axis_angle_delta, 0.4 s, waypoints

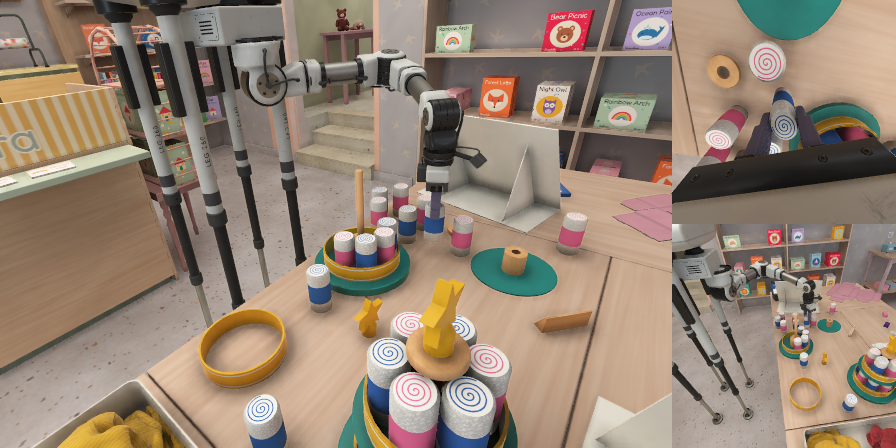R 711 75 877, 1 0 -100, 41 -91 0, 33. Base. Camera 1026 -643 1274, -58 66 -49, 77 63 -6

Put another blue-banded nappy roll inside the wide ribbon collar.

position: -3.4 -1.8 8.6; rotation: 0.02 0.06 -1.00 4.5; gripper: 2.9
base: 0.0 0.0 0.0
